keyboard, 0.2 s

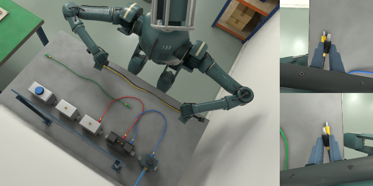R -118 1291 667, -4 94 34, 39 -30 87, 14. L 414 1293 335, 33 94 11, -61 30 -73, 13. Base. Camera 1392, 9 94 34, 100 -9 0

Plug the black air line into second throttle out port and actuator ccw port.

R> a1 w2 x13 L> w2 x13
